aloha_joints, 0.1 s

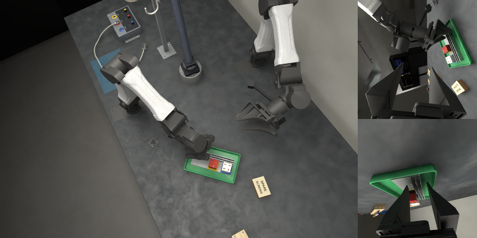R joints 29 8 121 21 77 -21, 375 -103 25, 32 42 -85, -80 60 0, 45. L joints 14 2 117 3 31 44, 380 51 209, 22 -94 -27, 26 32 -91, 65. Camera 708 -185 1117, -42 5 -91, 34 94 -11
[0.253, 0.027, 2.036, 0.044, 0.547, 0.771, 0.86, 0.501, 0.146, 2.113, 0.363, 1.351, -0.365, 0.59]

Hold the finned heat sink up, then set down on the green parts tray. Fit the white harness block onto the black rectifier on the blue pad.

[0.253, 0.027, 2.036, 0.044, 0.547, 0.771, 0.86, 0.501, 0.146, 2.113, 0.359, 1.349, -0.365, 0.59]
